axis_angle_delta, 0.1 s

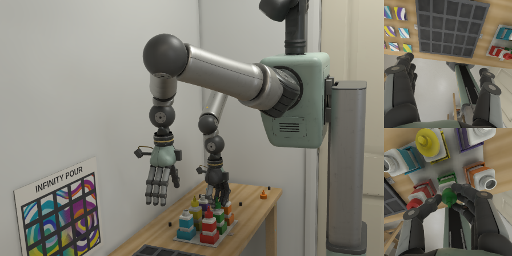R 368 -107 945, 0 0 -100, -30 -95 0, 27, tips 0 -21 144, 23 15 146, 0 24 148, -23 15 145. L 392 275 1125, 0 0 -100, 0 -100 0, 126, tips 0 76 145, 23 -74 147, 0 -74 147, -23 -74 147. Base. Camera -158 1394 1575, 37 -91 -20, -93 -37 -4

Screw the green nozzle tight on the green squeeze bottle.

right position: 0.1 -0.1 0.0; rotation: 0.00 0.00 -1.00 29.1; gripper: 1.2; thumb: 0.0 0.7 -0.2; index: 0.0 0.0 0.0; middle: 0.0 -1.1 -0.3; ring: 0.0 0.1 0.1
left position: 0.0 0.0 0.0
base: 0.0 0.0 0.0
